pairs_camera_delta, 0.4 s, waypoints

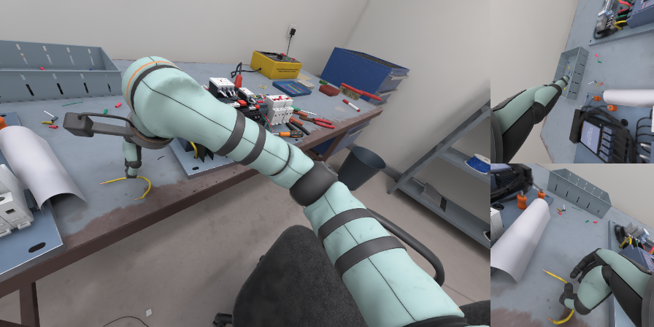R -221 15 342, -40 83 39, -48 -55 68, 4, tips 14 27 90, 15 51 91, 6 36 62. L -377 -135 140, -45 76 48, 29 63 -72, 24, tips 47 -87 63, 22 -121 81, 4 -127 89. Base. Head -28 15. Camera 316, 24 -72 -65

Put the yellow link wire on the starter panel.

R: position x=-13 y=+16 z=+26 rotation rx=+0.0 ry=-0.7 rz=-0.9 grip=-1 thumb thumb_x=+0 thumb_y=+0 thumb_z=+0 index index_x=-1 index_y=+0 index_z=+0 middle middle_x=+0 middle_y=+0 middle_z=+0 | L: position x=+0 y=+0 z=+0 grip=+1 thumb thumb_x=+1 thumb_y=+0 thumb_z=+0 index index_x=+0 index_y=+0 index_z=+0 middle middle_x=+0 middle_y=-3 middle_z=-4 | base forward=+0 left=+0 turn_left=+0.0 | head pan=+0.0 tilt=+0.2
